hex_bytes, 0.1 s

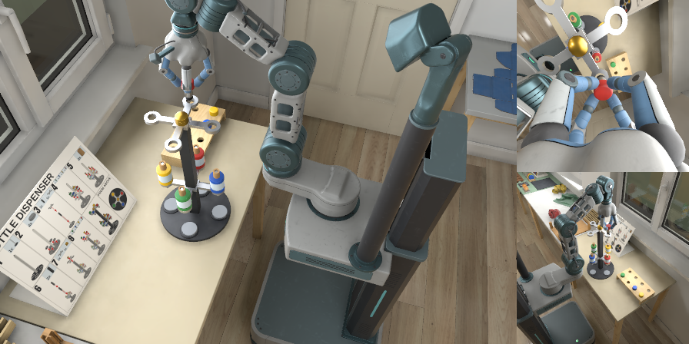R -165 791 920, -8 100 6, -10 -7 99, 27, tips 0 -22 156, 23 0 157, 0 23 157, -23 0 157. Base. Camera 1281, 2 78 62, 100 -2 0

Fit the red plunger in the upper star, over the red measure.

7F680083B7F67F0806EDB800800800800800800800800800800800800800800800
